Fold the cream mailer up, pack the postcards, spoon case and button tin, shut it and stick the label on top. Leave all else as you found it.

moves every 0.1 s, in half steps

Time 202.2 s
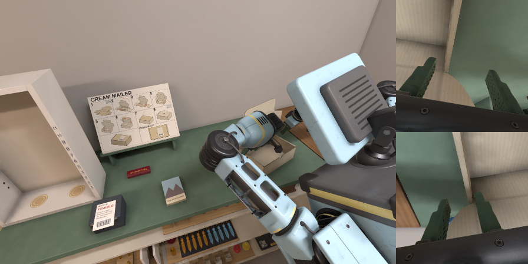C535 R607653456479590538418505443037e694600433 L550654419471591531416492446081e510592352

R516486509499470504500 L437486443492504494537
R519502511499466504500 L429502435490506493500e437508423
R519508511500464507500 L423508433490506493500e439514417
R519506511500464507500 L420510436489506495500e444518416
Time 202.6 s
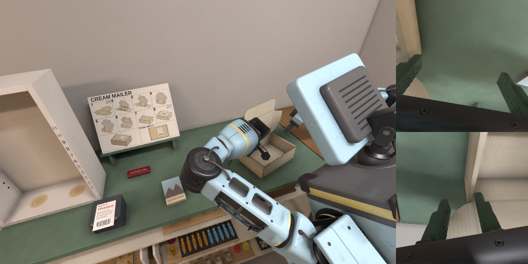C535 R611653458467589531435502424037e704604431 L535654405477594526414492450110e497593336

R519506511500462507500 L416510443487506494500e450524418
R519508511498462506500 L411510456489506492500e458528424
R521508512498464506500 L407510468489506492500e467528435
R519508511501464506500 L402510479487506494500e475526448
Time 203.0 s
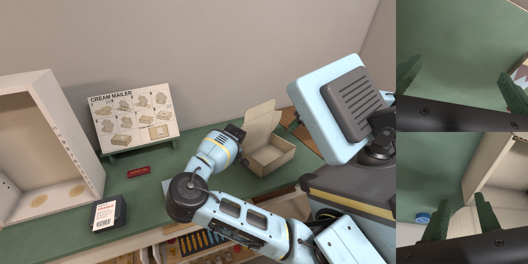C535 R616655460456587520458499409037e713609429 L515656396483597519411494455110e487599320

R521506512501462506500 L396508488487504494500e482524460
R519508511500462507500 L395508489489504495500e486524468
R521508512500462507500 L395508489490506493500e490518476
R519506511500462507500 L395508489490506493500
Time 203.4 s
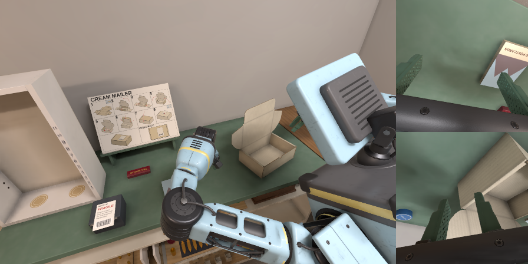C535 R620656463448585506485498401037e718614427 L492657394489599512409495460110e484604312

R519506511499462504500 L395508489489506495500
R519508511499462504500 L397510490489506495500
R519508511500462507500 L395508492487506494500
R521508512500464507500 L395506492489506495500e504506530
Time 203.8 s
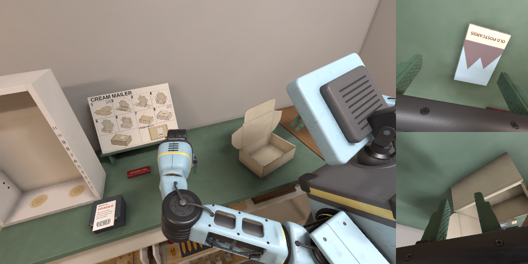C535 R624657465444582491513498401037e718617427 L469659392495600504407497464110e483607313

R521508512501464506500e491504506 L404506491491506496500e506502533
R519506511501462506500 L440504494495504497500
R519504511500462507500 L480502498
R520508509498462506500
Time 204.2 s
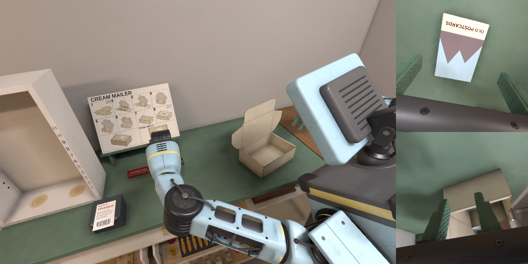C535 R629659467445580475540499408037e715619429 L459660391498600501406498467110e484608317

R519506508499466504500
R511504505500478503500 L502500501499500502500
hold
hold
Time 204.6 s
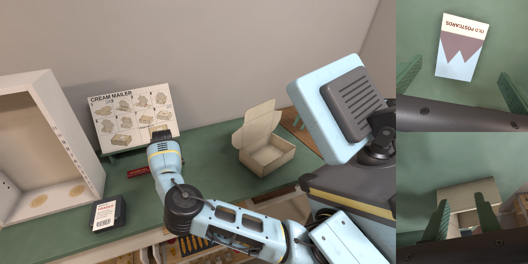C535 R631659468447579468552500415037e712620430 L459660391497600501406497467110e484608317

hold
hold
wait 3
L499520502
L498546506500500497500
